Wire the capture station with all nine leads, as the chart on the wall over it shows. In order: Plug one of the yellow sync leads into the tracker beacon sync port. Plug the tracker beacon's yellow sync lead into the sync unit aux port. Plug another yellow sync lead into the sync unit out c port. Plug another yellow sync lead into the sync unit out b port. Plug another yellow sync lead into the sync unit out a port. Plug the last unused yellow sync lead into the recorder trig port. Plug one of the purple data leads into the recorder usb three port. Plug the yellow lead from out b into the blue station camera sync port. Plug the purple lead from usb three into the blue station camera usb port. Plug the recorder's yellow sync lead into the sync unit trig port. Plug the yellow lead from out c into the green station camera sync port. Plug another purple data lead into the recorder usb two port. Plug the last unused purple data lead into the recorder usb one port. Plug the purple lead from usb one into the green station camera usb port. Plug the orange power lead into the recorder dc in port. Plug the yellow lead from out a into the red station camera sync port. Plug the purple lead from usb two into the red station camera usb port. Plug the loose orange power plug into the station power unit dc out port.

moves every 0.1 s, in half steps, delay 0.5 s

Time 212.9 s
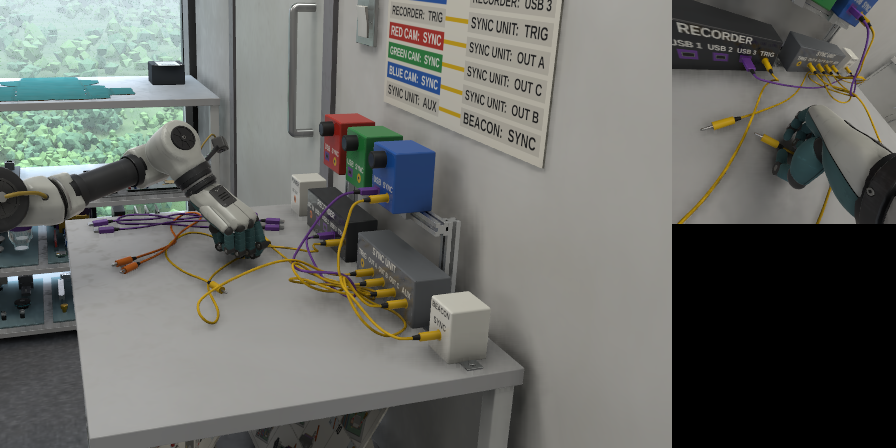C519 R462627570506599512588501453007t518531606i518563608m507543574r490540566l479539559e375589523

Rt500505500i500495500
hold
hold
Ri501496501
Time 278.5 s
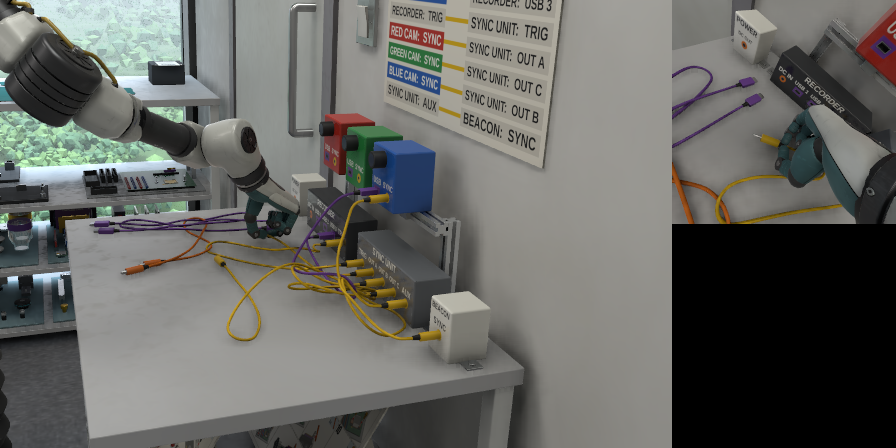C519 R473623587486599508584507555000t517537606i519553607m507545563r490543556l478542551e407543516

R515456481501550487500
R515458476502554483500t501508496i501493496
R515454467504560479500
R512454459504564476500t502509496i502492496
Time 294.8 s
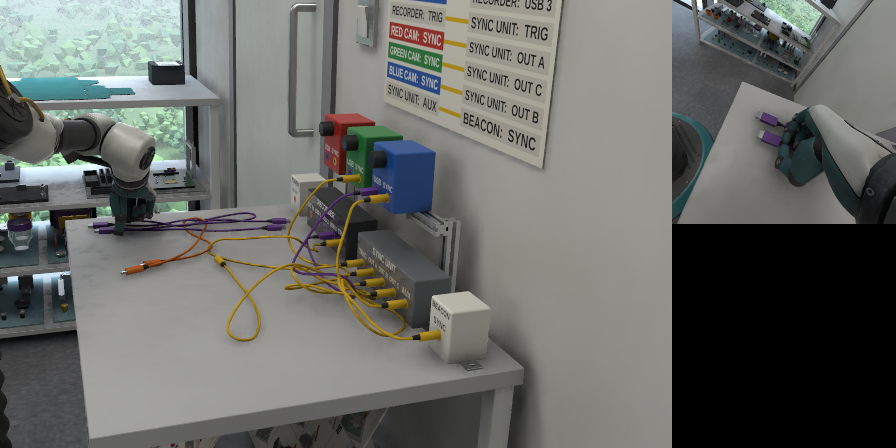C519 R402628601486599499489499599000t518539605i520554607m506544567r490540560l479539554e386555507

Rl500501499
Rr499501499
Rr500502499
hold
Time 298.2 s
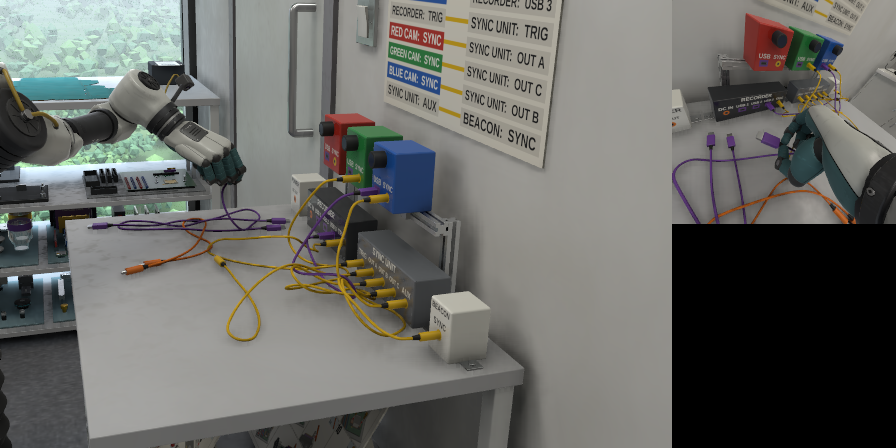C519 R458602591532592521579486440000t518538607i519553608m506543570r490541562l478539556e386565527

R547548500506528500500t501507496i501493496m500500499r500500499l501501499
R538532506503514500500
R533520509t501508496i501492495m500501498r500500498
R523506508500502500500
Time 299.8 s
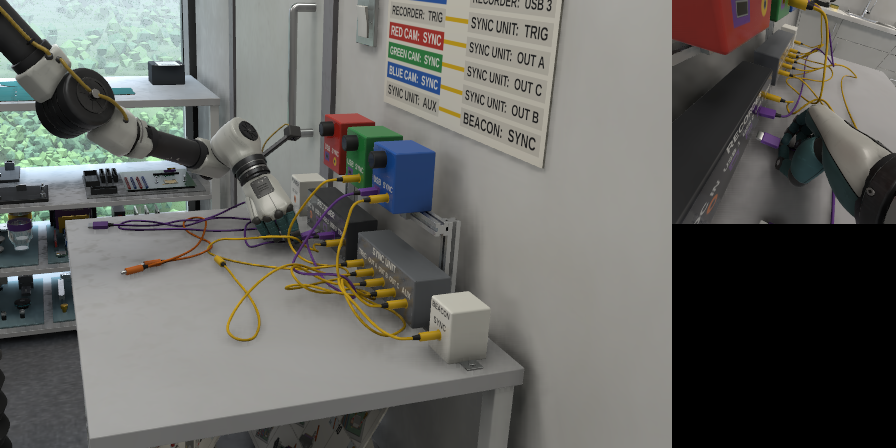C519 R486626591540591508527496404000t517538606i519553608m506545563r490543557l478541552e396560567

R503492503
R501496501
hold
hold
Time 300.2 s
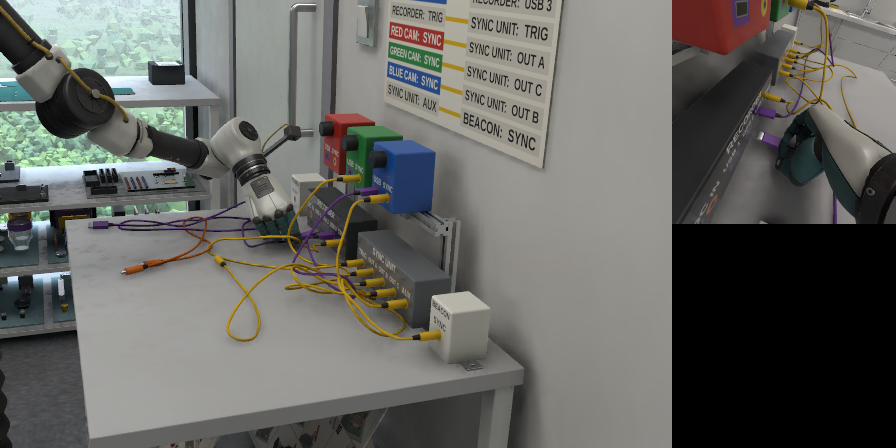C519 R486625591540591507526496403000t517538606i519553608m506545563r490543557l478541552e396560568

hold
hold
hold
R497494497
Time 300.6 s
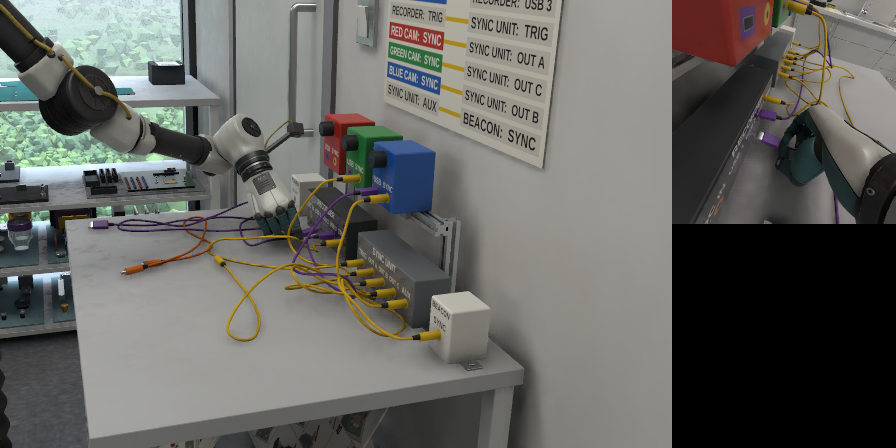C519 R487624591540591507525496403000t517538606i519553608m506545563r490543557l478541552e397559569

hold
hold
hold
R501498501494498497500
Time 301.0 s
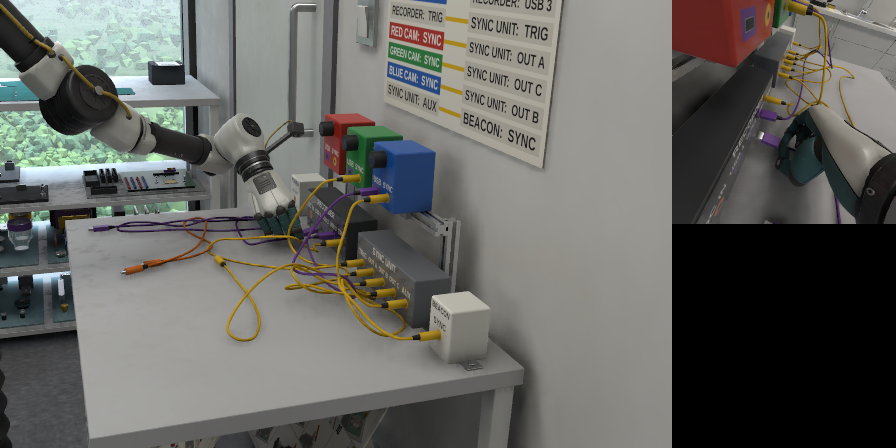C519 R487624591540591507525496403000t517538606i519553608m506545563r490543557l478541552e397559569

R506500503490494496500
R506500506
R506496503
R504494501
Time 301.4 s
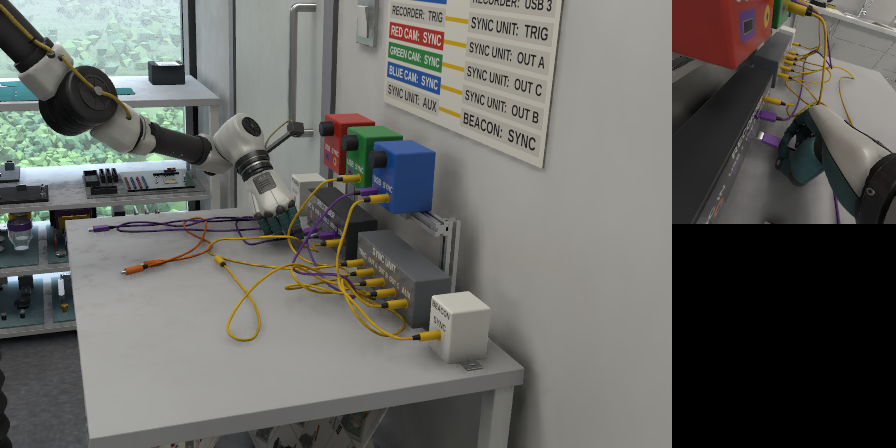C519 R487624591540591507525496403000t517538606i519553608m506545563r490543557l478541552e397559568

R504494501
R503490503
R501486501t502508496r500500499l500500499
R501484501t502509495i502491495
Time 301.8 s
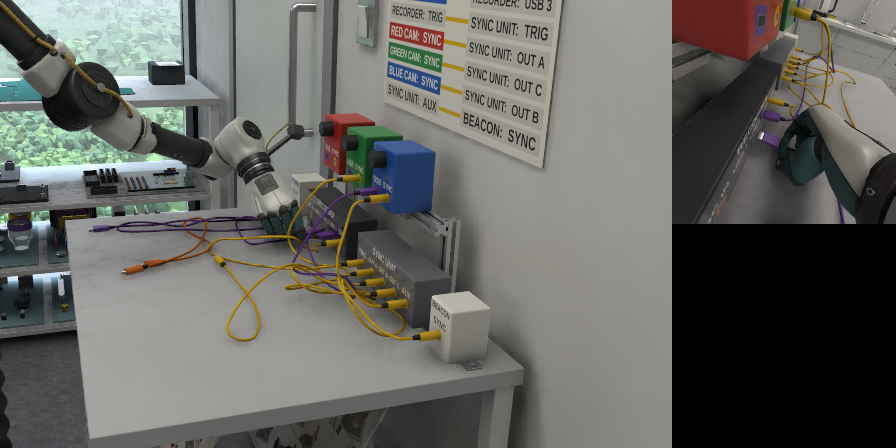C519 R488624592542591504527492404000t517538606i519553608m506545563r490543557l478541552e397558572

R501484501t502511494i502490494
R500482503t503512493i503489493
R500482506t503513492i502487491
R502484507t504515491i503486491
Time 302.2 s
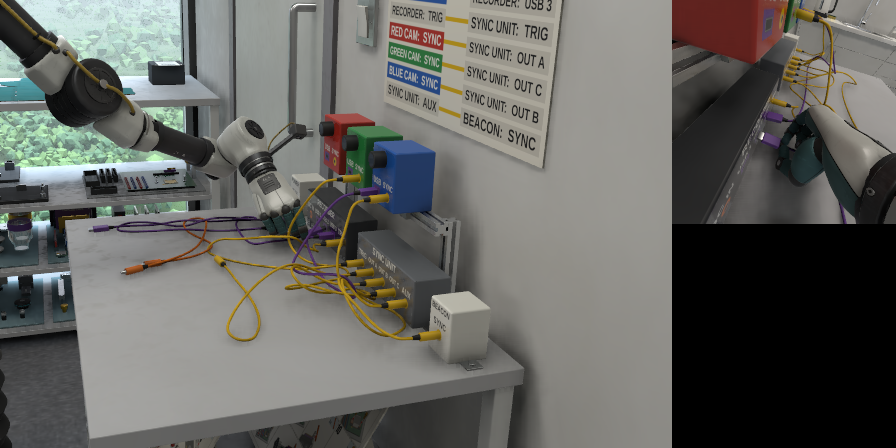C519 R489624592541591504527492404000t516538606i519553608m506545563r490543556l478542551e398557573

hold
R503490506
hold
hold
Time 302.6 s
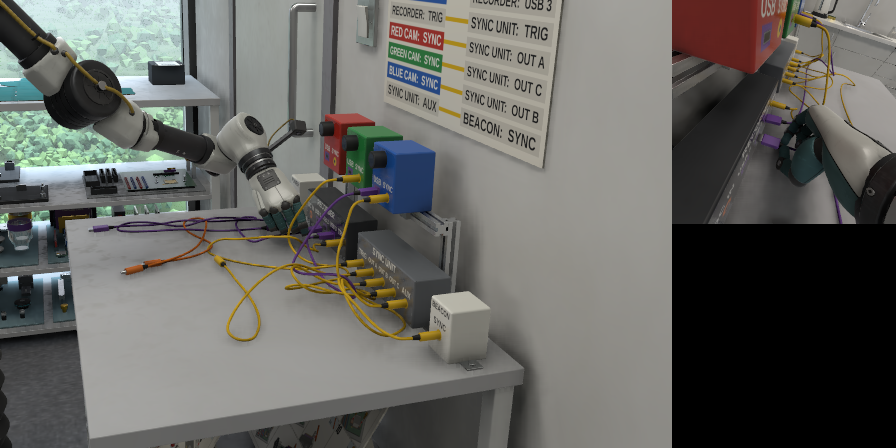C519 R489622592541591504527492404000t516538606i519553608m506545563r490543556l478541551e397557572

hold
hold
hold
hold
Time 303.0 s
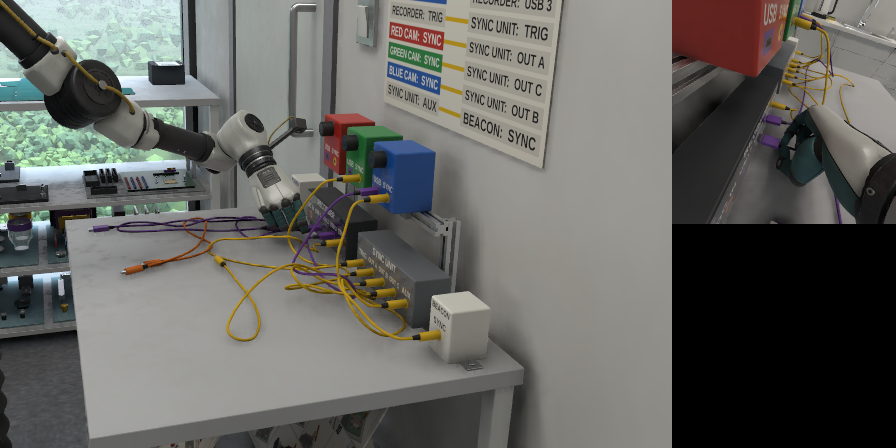C519 R489621593541591503527491404000t516539607i519553608m506545563r490543556l478541551e398557573

R506492506t504517489i504483488
R510492507t506524482i506477481
R512492511t506525481i506477480
R513490512i506476480
R515488517t506525481
R516486518
R517484519
R520484519
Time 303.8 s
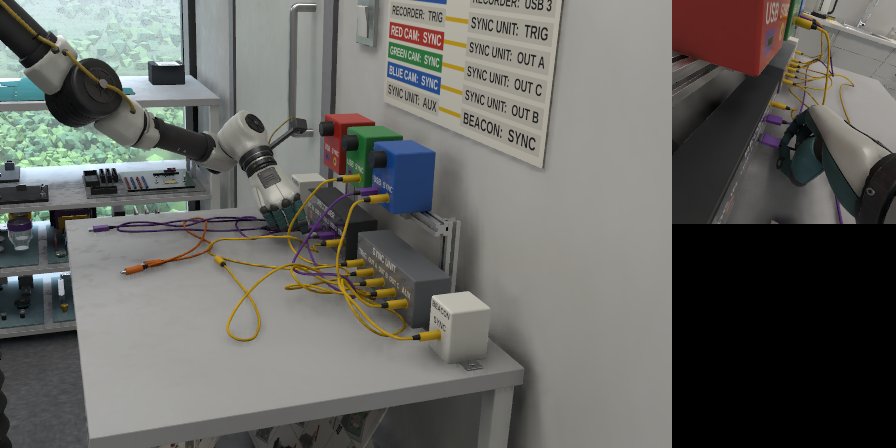C519 R489622593541591503527491404000t515539606i519553608m506545563r490543556l478541551e398556574

R525484521
R526484522
hold
R517486519
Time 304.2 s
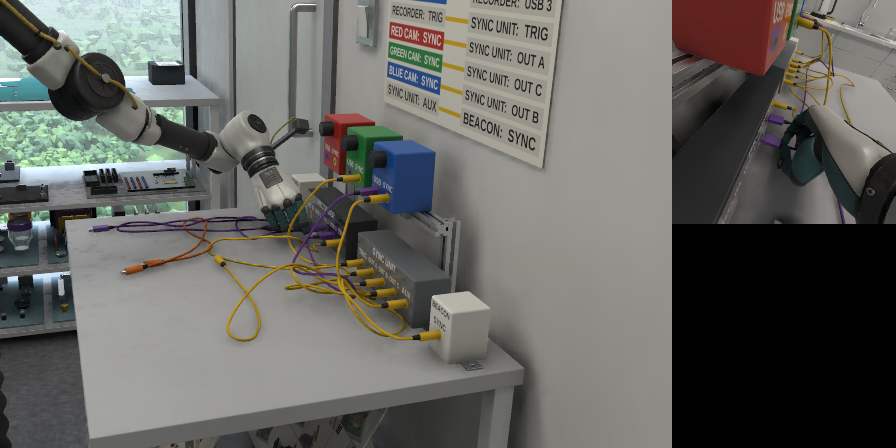C519 R489622593541591503526491404000t515540606i519554609m506545563r490543556l478541551e399554577

R510488512
R500492506
R494494503
R492496503
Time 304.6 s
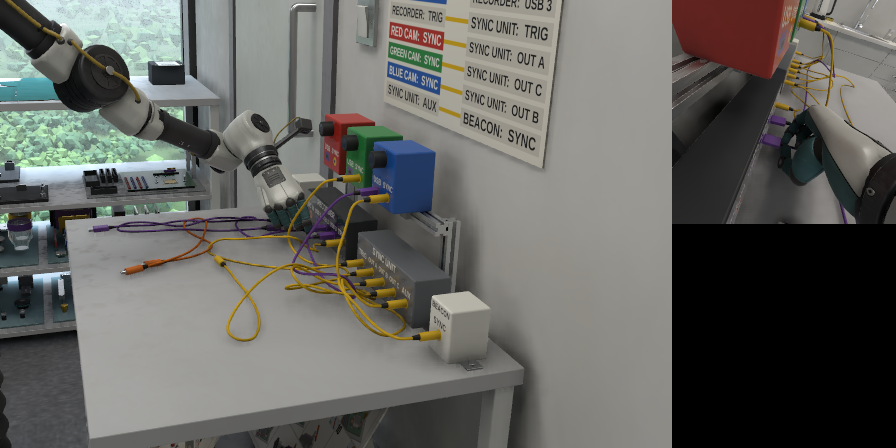C519 R491622594541591502526491404000t514541606i519555609m506545563r490543556l478541551e400551580

R494494506
hold
hold
R497494506
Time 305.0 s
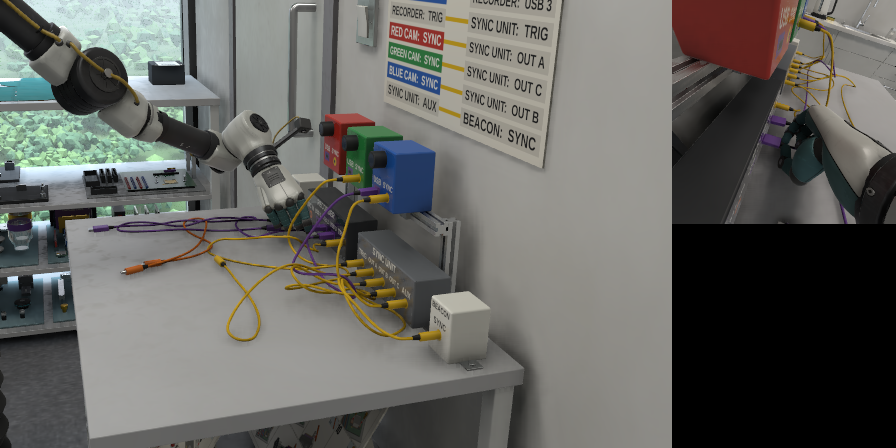C519 R490622593542591503526491404000t515541606i519555609m506545563r490543556l478541551e399555576

hold
hold
Ri506475479
Rt505518487i504481485m500500502r500499502l500499501
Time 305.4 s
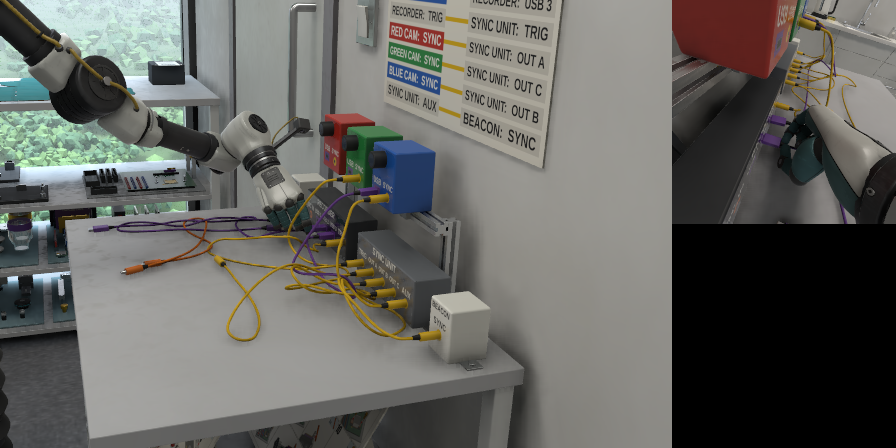C519 R490622593542591503527491404000t515541606i519555609m506545563r490543556l478541551e399556575

Rt503504495i501495494m500499503r500499503l501498505
Rt502493500i499505499m500498508r500498508l501497506
Rt502492500i499507499m500499506r500499505l501499506
Rt502491502i499506500l500500504
Rt501496501i500504500m500500502r500500502l500501503
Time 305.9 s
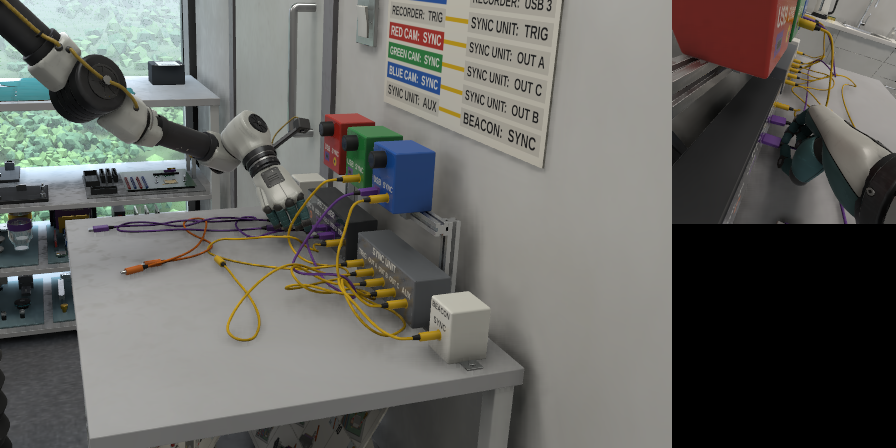C519 R490622594542591503527491404000t515541606i519555609m506545563r490543556l478541551e399555575

Rt500499500i500501500m500500502l500500502
R494494497i500499500m500500502r500500502
R486484495m500500503r500500502
R474470492t500501500
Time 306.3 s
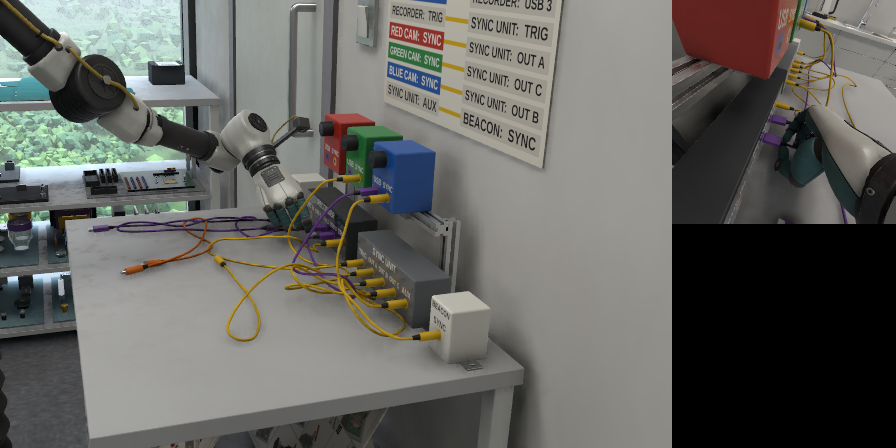C519 R490621594542591504527492404004t517533606i518561608m506544570r490541563l479539558e398555576

R457456493r500499501
R445446497
R443434523499500501500
R452422553499502507500
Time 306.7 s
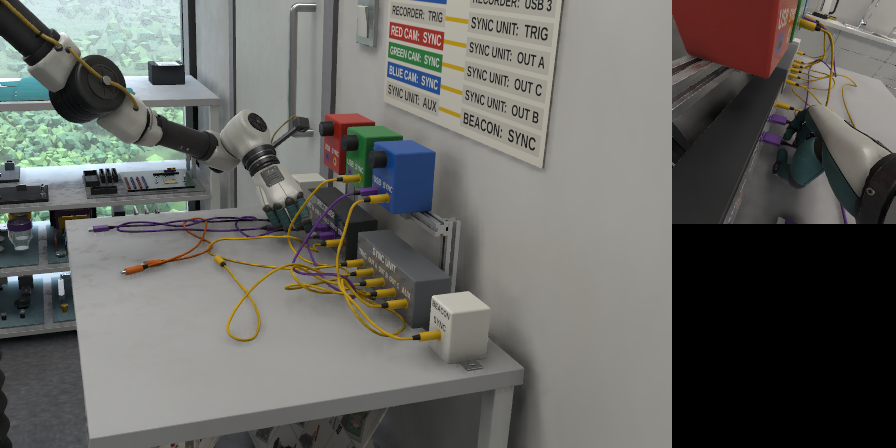C519 R489621594542591504527492404005t518532606i518562608m506543573r490541565l478539560e398556574

R460418583499500510500
R463418597500498511500
R464426601502494513500
R466428603503490514500
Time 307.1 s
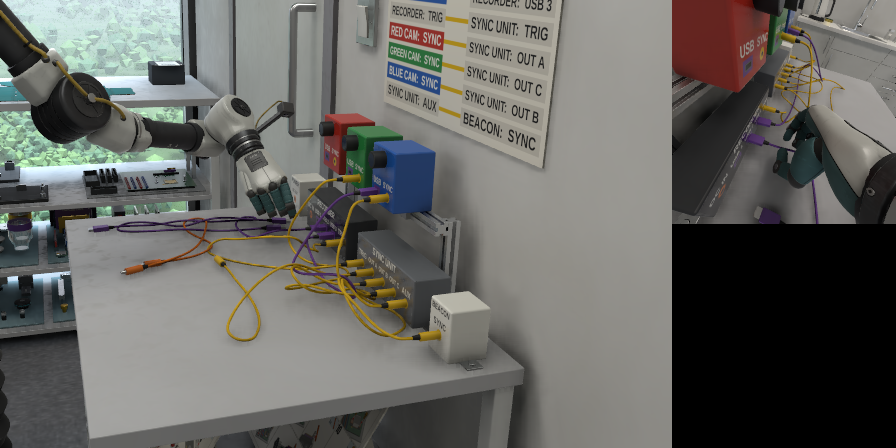C519 R480611594542591504527491404004t518533606i518562608m506543574r490540566l478539560e394562563

R463432606503484514500
R462436607502478513500
R462444610502474513500
R462450613502470513500
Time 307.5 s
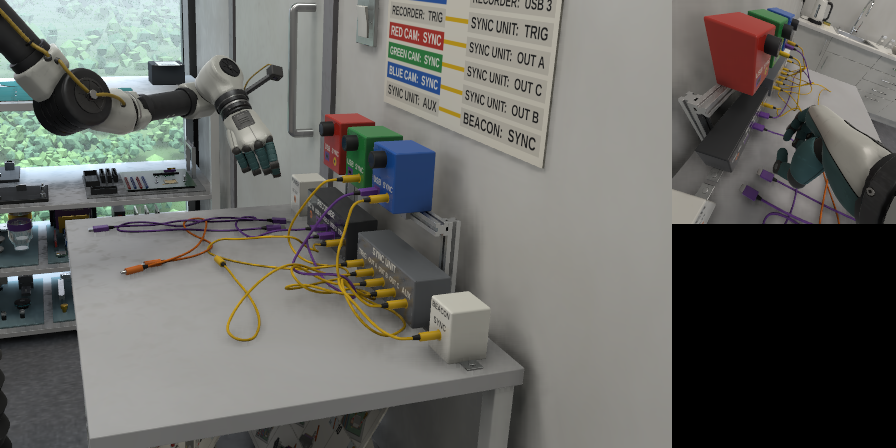C519 R473598610536593504528493404004t518533606i518562608m506543574r490540566l478539560e393560572

R466462600502470513500
R471472583502470510500
R479482560500476506500
R483488541499482504500
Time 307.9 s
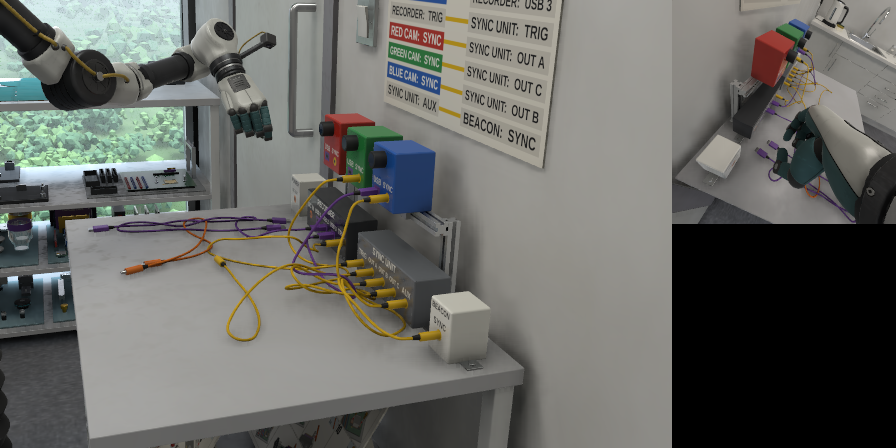C519 R465584634525596510542498409004t518533606i518562608m506543574r490540566l478539560e390552593

R489492520
hold
hold
hold
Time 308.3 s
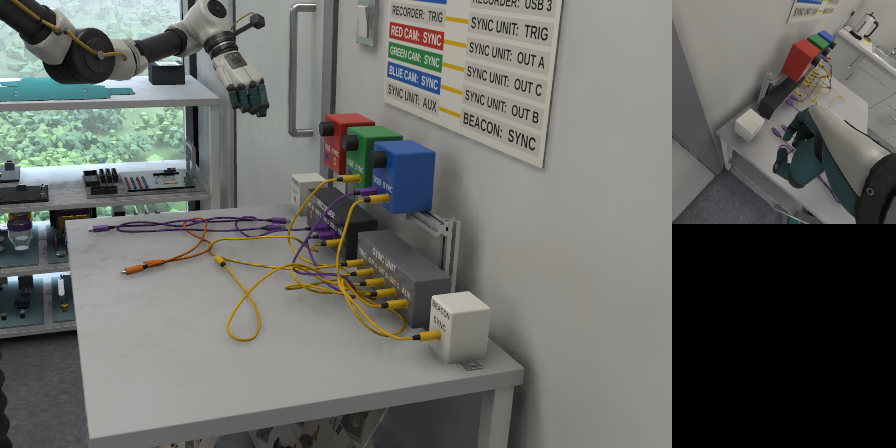C519 R459579652515598514559502419004t518533606i518562608m506543574r490540566l478539560e386544604

B501502497
B505507486
B511514471
B517522456
B522528443
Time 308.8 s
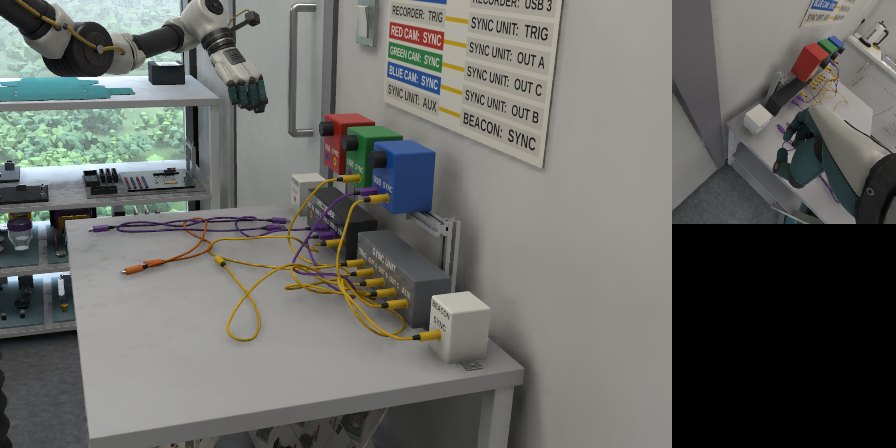C519 R458578655514598514562503422004t518533606i518562608m506543574r490540566l478539560e385543606

R496496504 B526533432
B528535426
B530537423
B530536425
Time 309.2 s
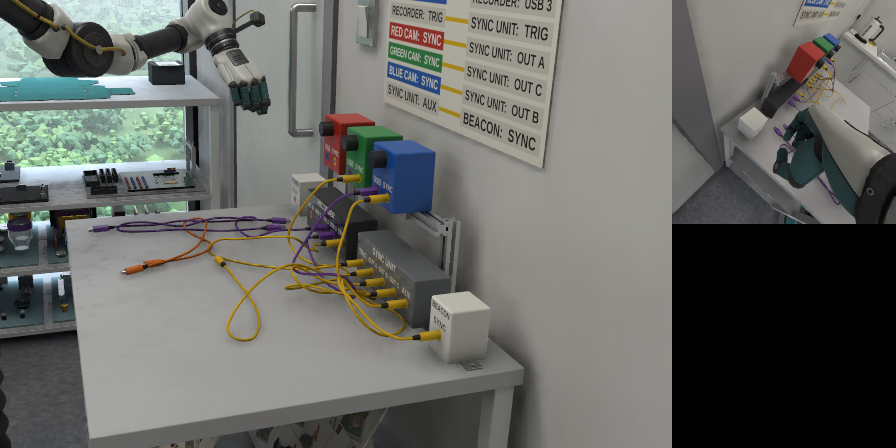C519 R462578648515598513556503417004t518533606i518562608m506543574r490540566l478539560e385543606

B527533431
B523530438
B519525449
B514518463
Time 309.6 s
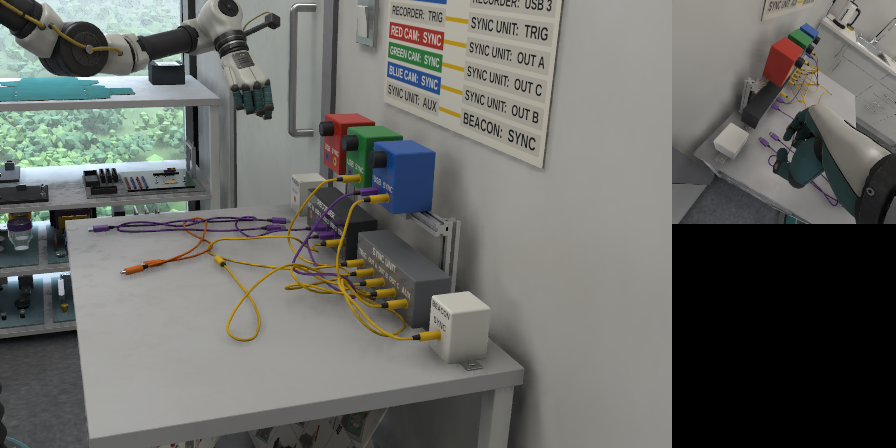C519 R466578634517598510541502409004t518533606i518562608m506543574r490540566l478539560e384543605

B508510479
hold
hold
hold
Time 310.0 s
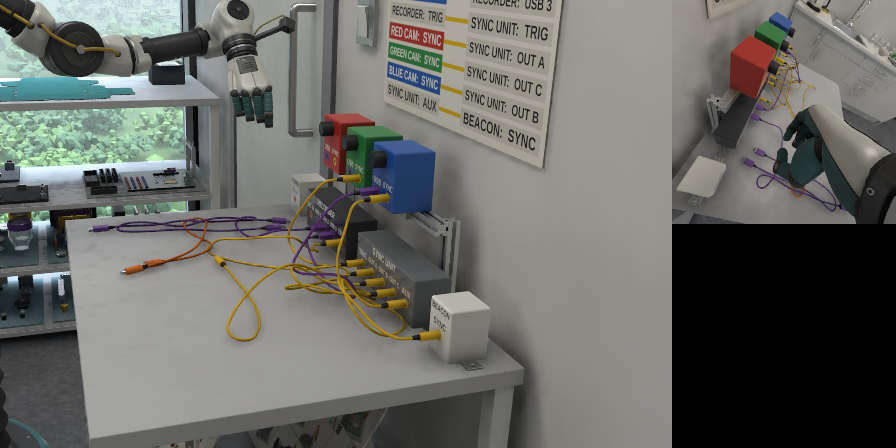C519 R469578618518598507523502403004t518533606i518562608m506543574r490540566l478539560e383543604

hold
hold
hold
hold
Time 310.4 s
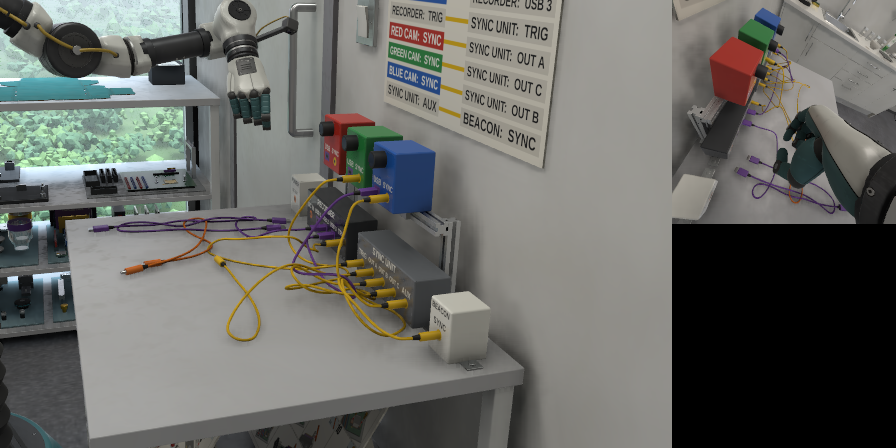C519 R469578613519598506517503402004t518533606i518562608m506543574r490540566l478539560e382543604

hold
hold
hold
hold
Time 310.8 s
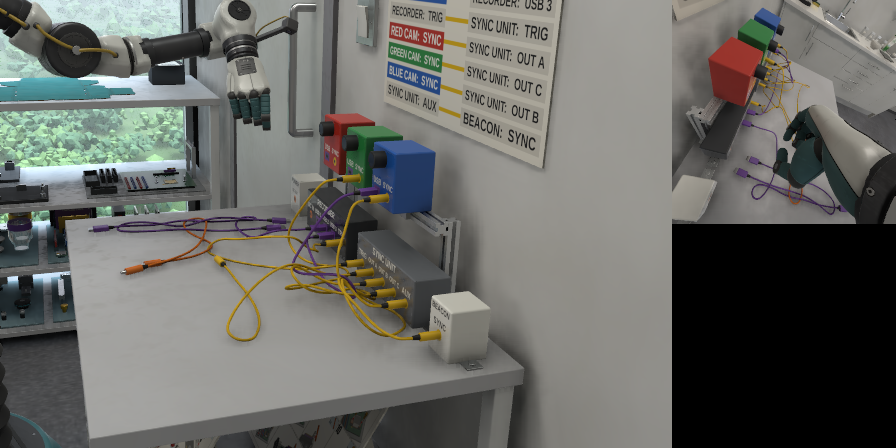C519 R469578613519598506517502402004t518533606i518562608m506543574r490540566l478539560e382543605

R496498502
R496508502e503510500
R497524500e503528500
R497542500e503546500
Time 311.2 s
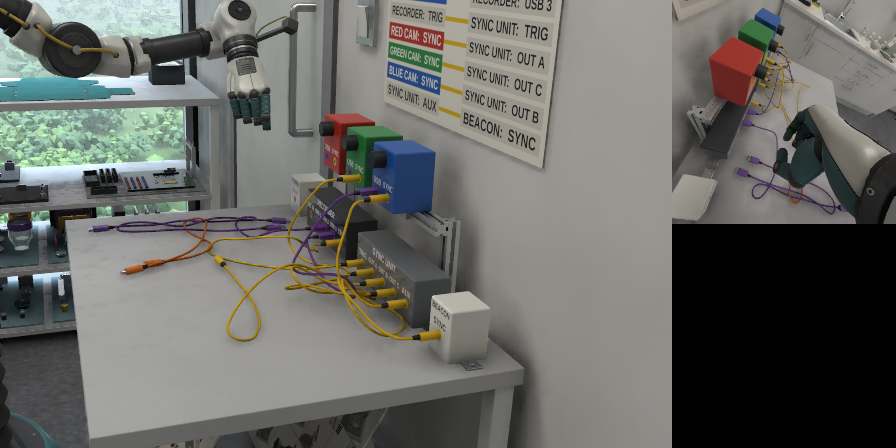C519 R469578613519598506517503402004t518533606i518562608m506543574r490540566l478539560e382543604

R499552499e503554500
R497556500e501554499
R497546500e501550499
R496538502e503548500
R497534500e504546501
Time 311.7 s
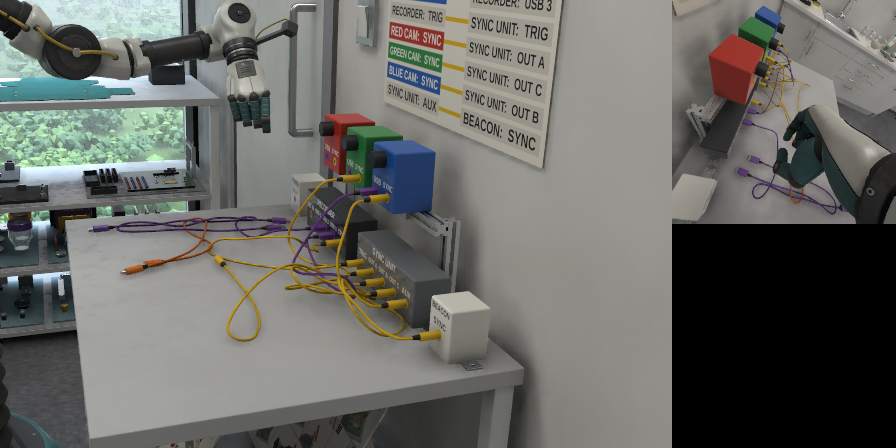C519 R469582613519598506517503402004t518533606i518562608m506543574r490540566l478539560e382548604

R497536500e504546498
R497540500e504548498
R497538500e506548500
R497536500e506550500
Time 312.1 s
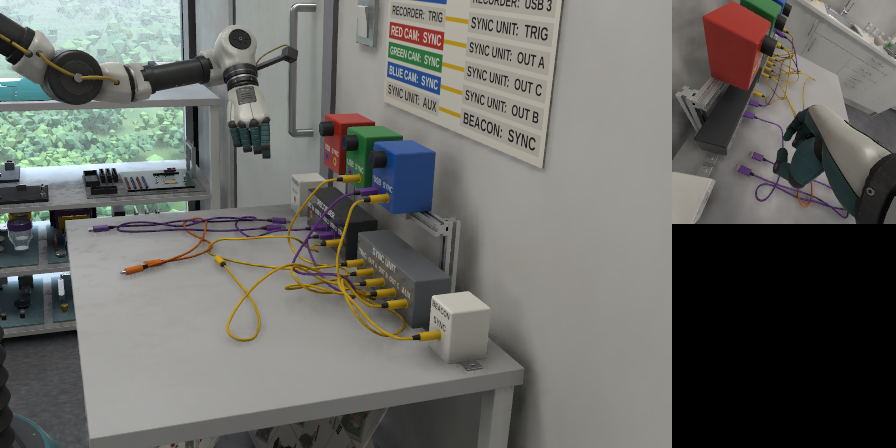C519 R469593613518598506517503402004t518533606i518562608m506543574r490540566l478539560e382556604

R497532500e506550500
R497526500e506548500
Re506532500
hold
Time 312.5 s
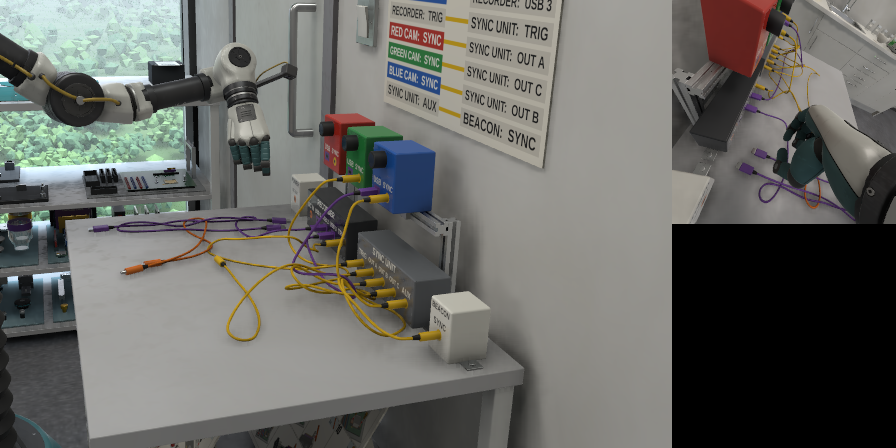C519 R469601613519598506517503402004t518533606i518562608m506543574r490540566l478539560e382566604

hold
hold
hold
hold
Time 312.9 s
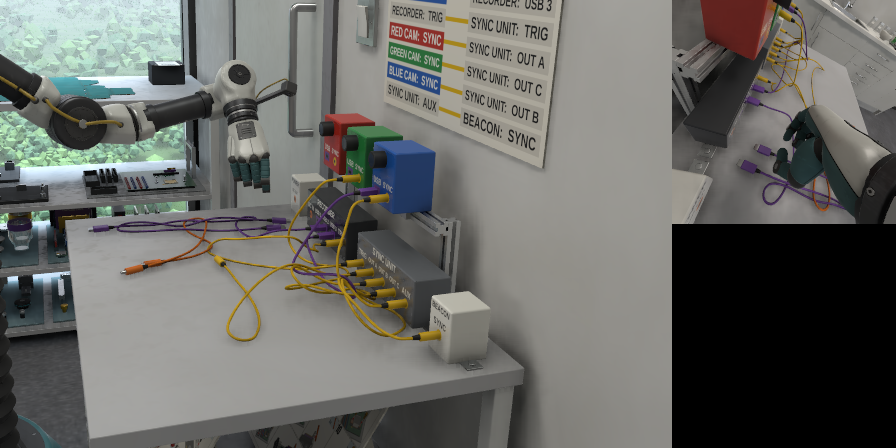C519 R469609613519598506517503402004t518533606i518562608m506543574r490540566l478539560e383578604

R496502499502502504500t500498500i500501500
R493508496504502507500
R493524493504500507500
R490540493503498506500
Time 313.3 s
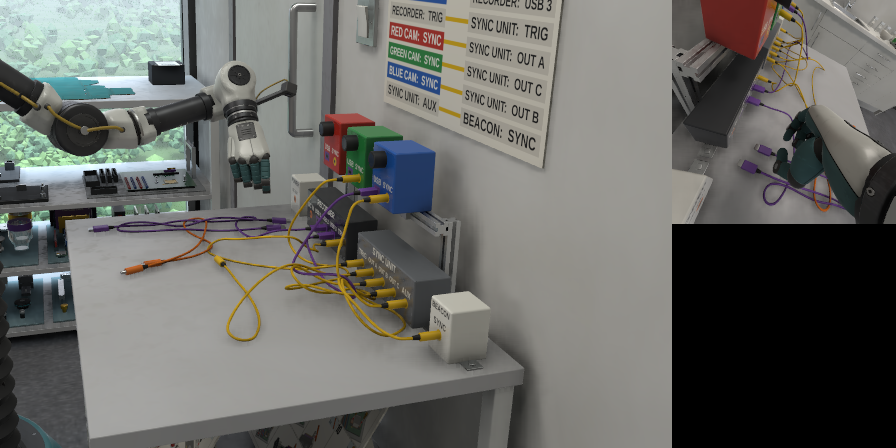C519 R469608613519598506517503402004t518533606i518562608m506543574r490540566l478539560e383578604

R491540495503496506500
R494528497
R497512497
hold
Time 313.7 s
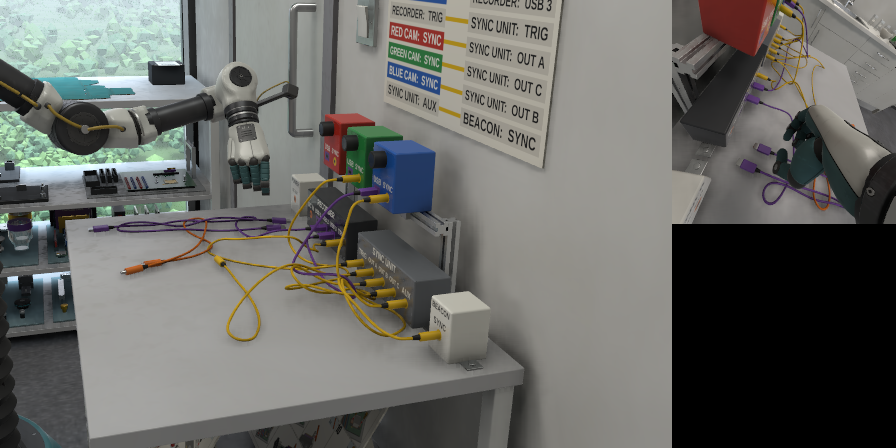C519 R469609613516598507516504401006t518532606i518562608m506543574r490540566l478539560e384577604

R497498500
hold
hold
hold
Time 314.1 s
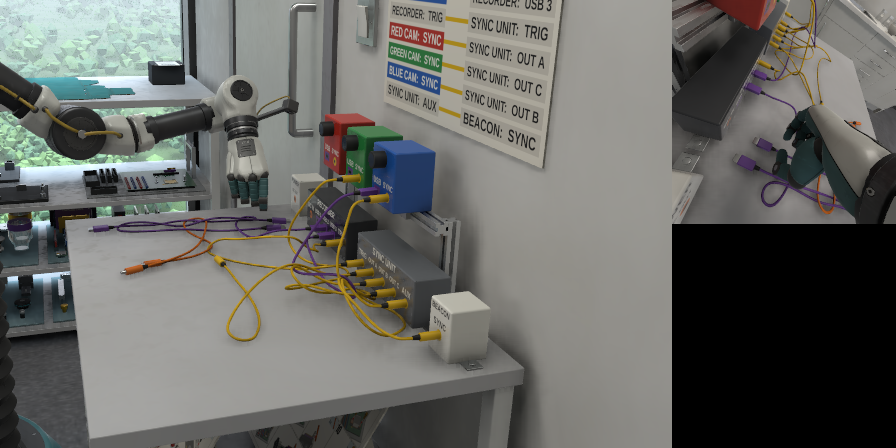C519 R468617612513599509518507402006t518531606i518562608m506543574r490540566l478539560e383579602

R497512500499498501500
R497526500500496503500
R497536500499496504500
R497534497500496503500
R497528500
R497522500
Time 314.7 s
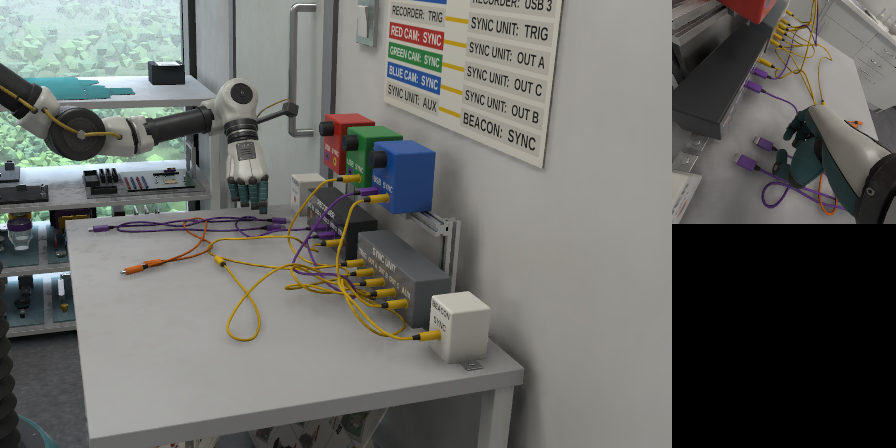C519 R468618612513599509518507402006t518531606i518562608m506543574r490540566l478539560e382580602

R497514500
R497510500
R497506500
R497508500
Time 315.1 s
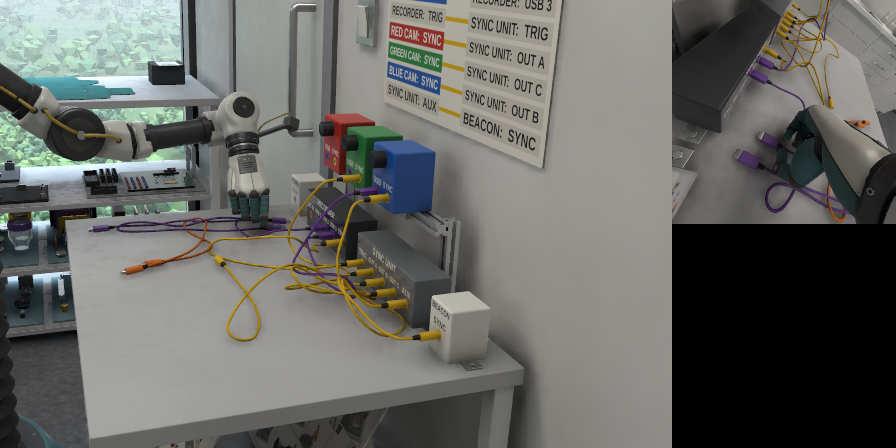C519 R468626611510599509521507402006t518531606i518562608m506543574r490540566l478539560e382580602

hold
Ri499502502
hold
Ri499502503
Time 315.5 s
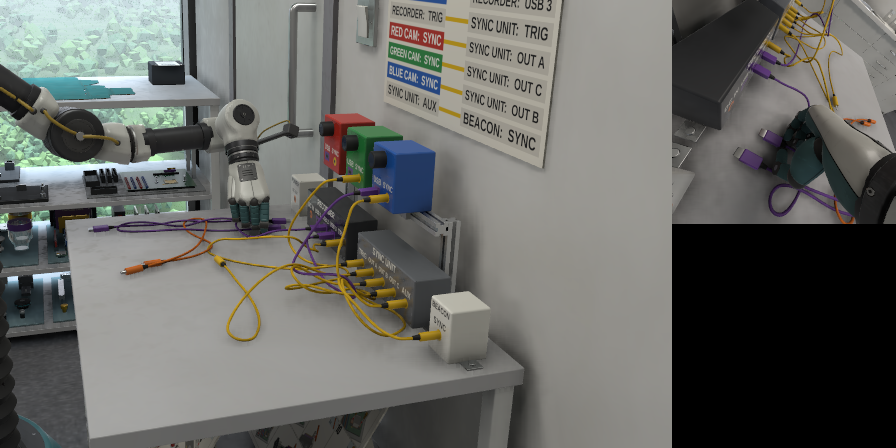C519 R468628611510599509521507402006t518531606i518562607m506543574r490540566l478539560e382580602

hold
Rt500505500i500497502
hold
Ri500497501
Rt500502500i500497501
Ri500497501
Rt500497501i500497502
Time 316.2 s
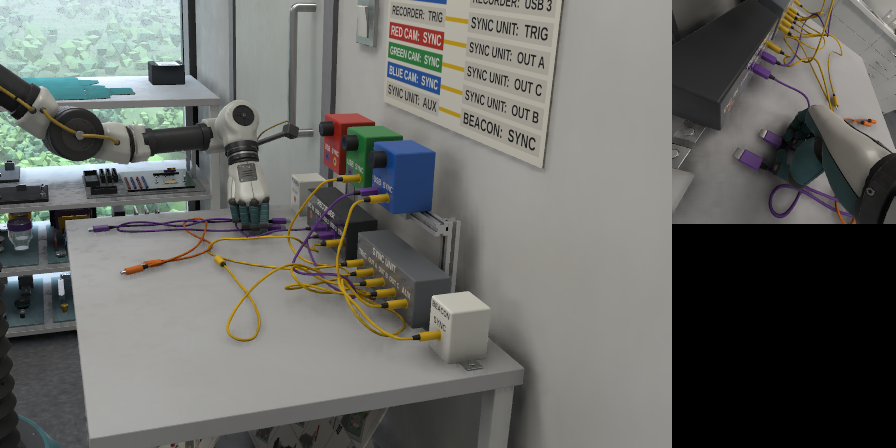C519 R468628611511599509521507402006t518531606i518561606m506543574r490540566l478539560e382580602

Ri500497502
Ri500497502
Rt500498500i500497501
Rt500501499i500500501
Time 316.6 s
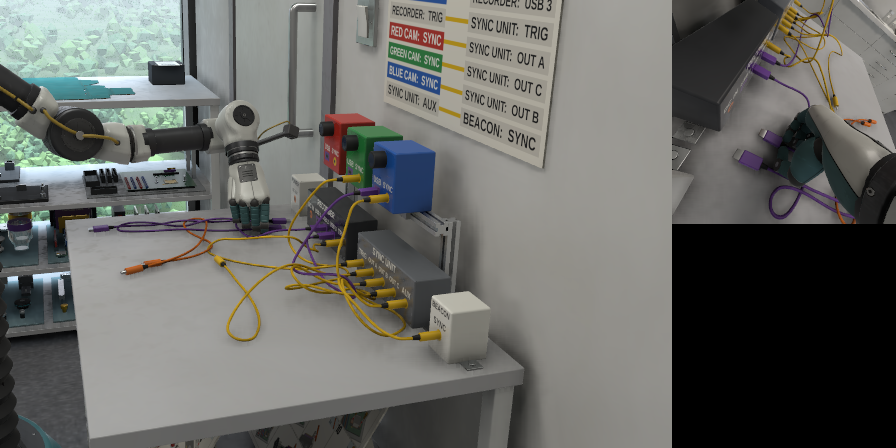C519 R468628611511599509521507402000t518536606i519557606m506543574r490540566l478539560e382580602

Rt501506497i501497498m500500498r500500498l501500498
Rt501511495i501494496m500500497r500500497
Rt501511495i501492496m500500497r500500497l501501497
Rm500500497r500500497
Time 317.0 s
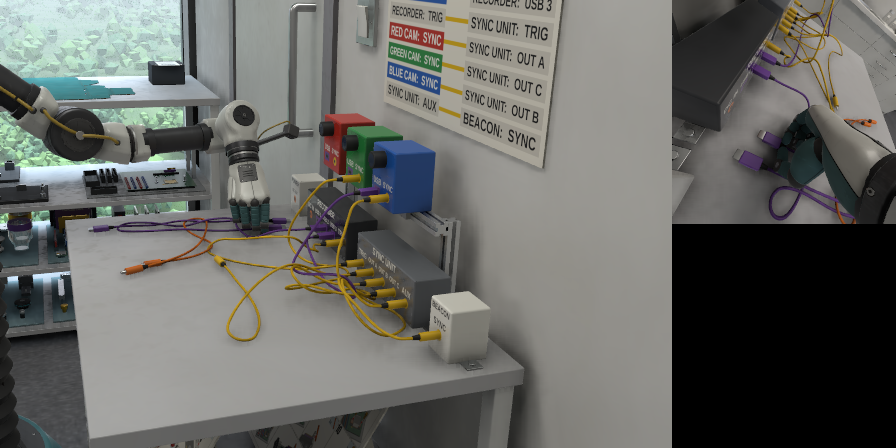C519 R468628611511599509521507402000t518534606i519553607m506543574r490540566l478539560e382580602

R494502503m500500497r500500497l501500497
R496496502t501510495m500500497r500500497l500500498
R496490502i501491496m500500497r500500497l500500498
R496484502t501510495i501491495m500500497r500501497l500500498
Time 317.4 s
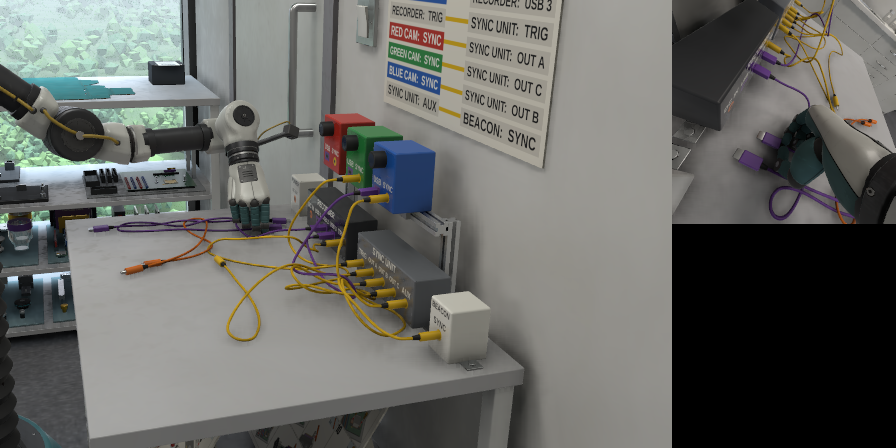C519 R468628611511599509521507402000t518536605i519552606m507543573r490540564l479539558e382580602

R497476500t501508497i501493497m500500497l500501498
R497474500t501505498i499496498m500500497r500501498l500501498
R496478499m500500497l500501498
Rm500501498r499501498
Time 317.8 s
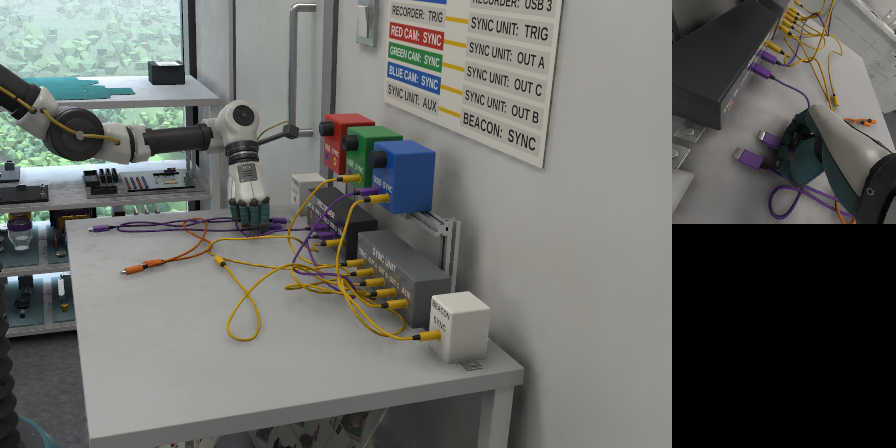C519 R468628611510599509521507402000t518537605i520552607m507544569r490540561l479539555e382580602

Rl500501499
hold
Rr500502499
R499494499t501506497i501494497
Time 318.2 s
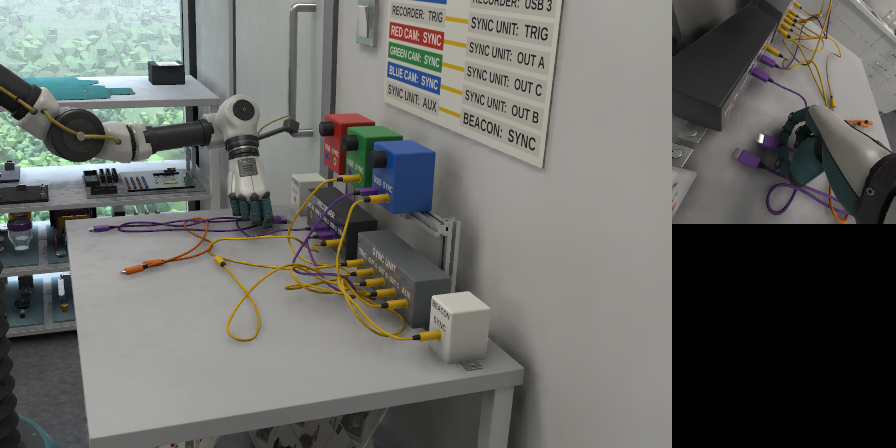C519 R468625611510599509521507402000t517537606i522552608m507544565r490541558l479540553e382580602

R501480496498502496500t501507497r500501500
R507464490497502492500
R511452477495502485500
R516454463495498476500
